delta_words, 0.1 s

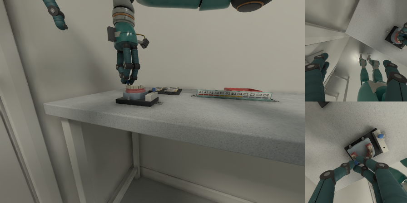R -82 11 329, -1 100 0, 67 1 -75, 0, tips 0 -11 145, 12 7 146, -12 -1 143. L -267 -110 239, 0 100 0, 99 0 10, 126, tips 0 75 145, 12 -74 147, -12 -74 147. Base. Camera 82, 0 24 97, 100 0 0

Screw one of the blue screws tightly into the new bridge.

R up 1 away 1 cw 30t500515493i500487494m500497499 L right 1 B500500500
